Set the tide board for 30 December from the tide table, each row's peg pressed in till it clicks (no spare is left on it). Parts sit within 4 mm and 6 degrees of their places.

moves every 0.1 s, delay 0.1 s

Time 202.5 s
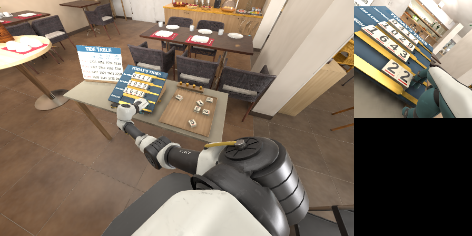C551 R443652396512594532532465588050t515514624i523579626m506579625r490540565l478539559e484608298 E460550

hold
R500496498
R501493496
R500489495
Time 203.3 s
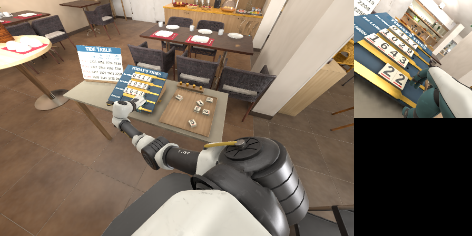C551 R442645394511594532530466589050t515514624i523579626m506579625r490540566l478539559e482607297 E460550

R523489490496485501500
R532495492496480501500
R540499493496476500500
R543498493497473500500
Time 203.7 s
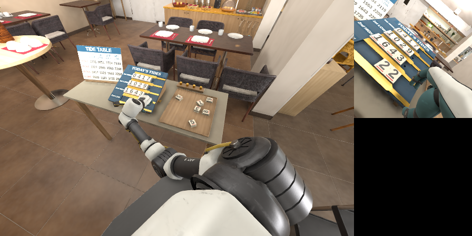C551 R451642391503596528510472596050t515514624i523579626m506579625r490540566l478539559e491616290 E460550

R543498492497471500500
R542498492497469500500
R539498492497469499500
R538499491497468498500
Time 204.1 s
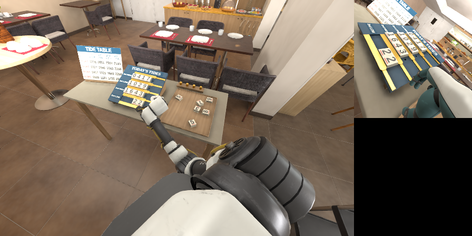C551 R468643388493597523471476593050t515514624i523579626m506579625r490540566l478539559e514626288 E460550

R536500489497469498500
R535501489497469497500
R535503489496470497500
R536504489496470496500
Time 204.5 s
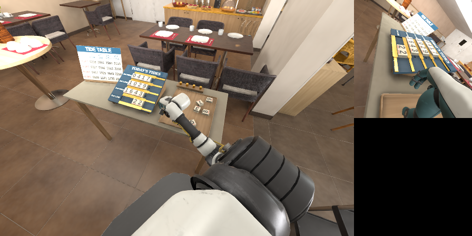C551 R482643384489598515434481572050t515514624i523579626m506579625r490540566l478539559e545624296 E460550

R538505489495471496500
R539505490496471495500
R541506491496471495500
R543506491497469495500
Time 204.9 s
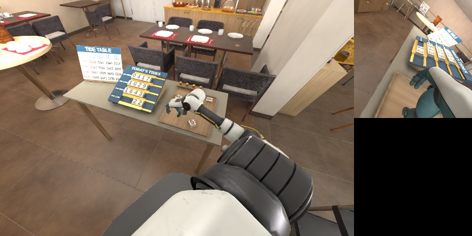C551 R497646379491599506409490540050t515514624i523579626m506579625r490540566l478539559e572606305 E460550

R545506492498468495500
R547507492499466494500
R544505492499468495500
R539504491499471497500
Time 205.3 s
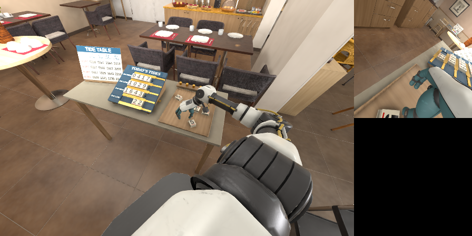C551 R516650375498600501400498495050t515514624i523579626m506579625r490540566l478539559e584588312 E460550

R529503493499477499500
R519502495499484499500
R509500497
R503499499500498499500
